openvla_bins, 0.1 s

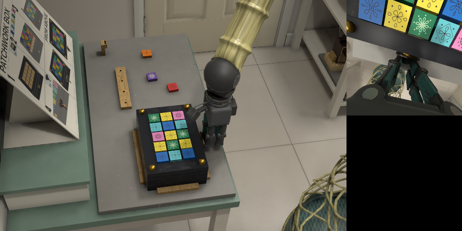R 109 57 1368, -3 67 74, -18 -73 66, 22. Camera 1916, 3 -68 -74

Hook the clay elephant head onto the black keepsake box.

128 128 128 128 128 128 86
